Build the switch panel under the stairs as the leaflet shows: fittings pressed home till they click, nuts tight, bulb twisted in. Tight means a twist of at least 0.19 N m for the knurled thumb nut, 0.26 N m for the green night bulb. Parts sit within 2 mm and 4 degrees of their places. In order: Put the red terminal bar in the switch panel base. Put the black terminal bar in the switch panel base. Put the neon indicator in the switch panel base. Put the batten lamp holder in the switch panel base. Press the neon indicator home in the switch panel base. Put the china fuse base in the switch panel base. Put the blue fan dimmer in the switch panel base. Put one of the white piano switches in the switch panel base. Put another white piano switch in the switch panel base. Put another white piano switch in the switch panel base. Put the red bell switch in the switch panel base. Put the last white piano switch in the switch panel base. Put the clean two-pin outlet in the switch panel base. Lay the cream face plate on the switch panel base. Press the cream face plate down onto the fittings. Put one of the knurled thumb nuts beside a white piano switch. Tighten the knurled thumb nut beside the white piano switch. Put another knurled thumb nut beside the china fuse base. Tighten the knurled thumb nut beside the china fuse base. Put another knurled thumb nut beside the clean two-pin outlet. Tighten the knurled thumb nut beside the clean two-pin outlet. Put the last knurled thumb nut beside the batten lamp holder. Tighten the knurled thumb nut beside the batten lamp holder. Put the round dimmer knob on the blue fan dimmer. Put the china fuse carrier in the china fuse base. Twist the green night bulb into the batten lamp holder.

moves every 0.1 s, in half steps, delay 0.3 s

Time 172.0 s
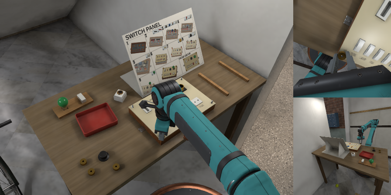C547 R519707395500600500532500595024

hold
R500498500500502500500
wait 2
R500498500500502500514
R500498500500500500511
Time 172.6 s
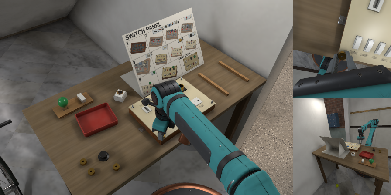C547 R519707395500600500541500591024

hold
R503500500
hold
hold
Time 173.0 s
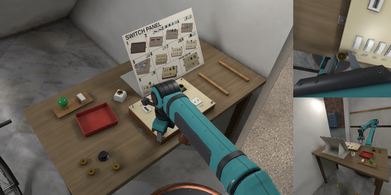C547 R519707395500600500541500591035

hold
R493472497500496500500
R482448488500488500505
R458442472500472500500
R437458457499456502500
